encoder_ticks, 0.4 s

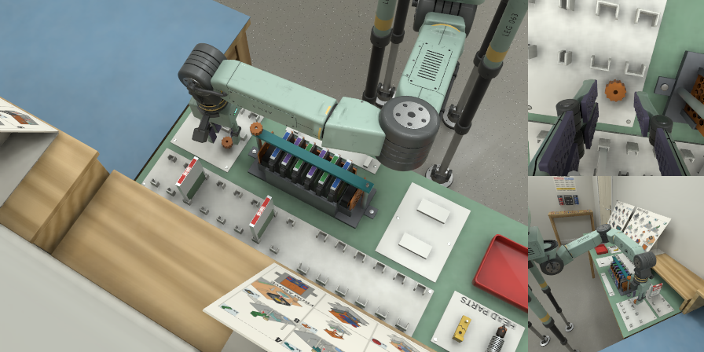R joints -8 106 87 102 74 90 -96, 578 -348 50, 0 1 -100, -3 100 1, 38. Torso joints 594. Base. Camera 1029 35 1146, -33 -22 -92, -39 92 -9
1959,3251,3036,3211,2890,3072,953,38,594,0,0,2048

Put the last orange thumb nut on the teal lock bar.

1958,3245,3044,3216,2898,3064,951,38,594,0,0,2048
